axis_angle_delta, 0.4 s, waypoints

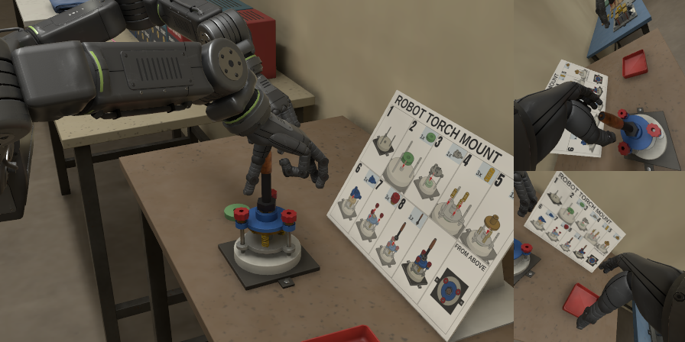R 486 -294 292, 0 0 -100, 100 0 0, 81, tips 13 -11 103, 20 89 104, 5 90 105, -8 33 56, -18 33 50. L 526 -61 248, 0 0 -100, -64 77 0, 52, tips 12 -7 105, 18 -71 106, 3 -72 105, -10 -72 102, -23 -74 91. Base. Camera 260 -1041 715, 22 86 -46, 97 -25 -2

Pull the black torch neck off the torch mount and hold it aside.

right position: 0.0 -0.1 0.0; rotation: 0.09 1.00 -0.04 0.1; thumb: 0.0 0.0 0.0; index: 0.0 0.0 0.0; middle: 0.0 0.0 0.0; ring: 0.0 0.0 0.1; little: 0.0 0.0 0.0
left position: -0.1 -0.1 -3.5; rotation: -0.89 -0.16 -0.42 0.1; thumb: 0.0 0.0 0.0; index: 0.0 0.0 0.0; middle: 0.0 0.1 0.0; ring: 0.0 0.0 0.0
base: 0.0 0.0 0.0
